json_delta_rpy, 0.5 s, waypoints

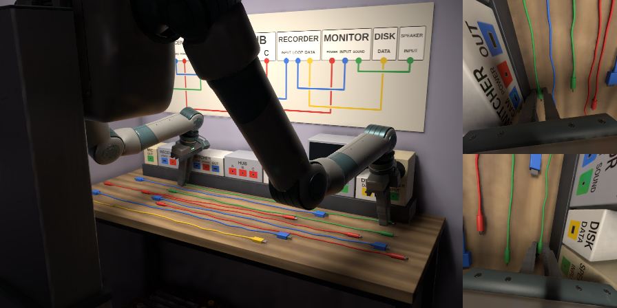R 711 -329 18, 29 0 -96, 95 10 29, 18. L 627 407 16, 7 29 -95, -99 -10 -10, 16. Base. Camera -462 -749 515, 74 62 -24, 64 -77 -3

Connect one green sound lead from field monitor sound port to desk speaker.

{"right": {"position": {"x": 0.0, "y": 0.3, "z": -0.2}, "rotation": {"roll": 0.0, "pitch": 0.1, "yaw": 0.0}, "grip": 0.00}, "left": {"position": {"x": -0.1, "y": -0.1, "z": 0.1}, "rotation": {"roll": 0.0, "pitch": -0.1, "yaw": 0.0}, "grip": 0.00}}
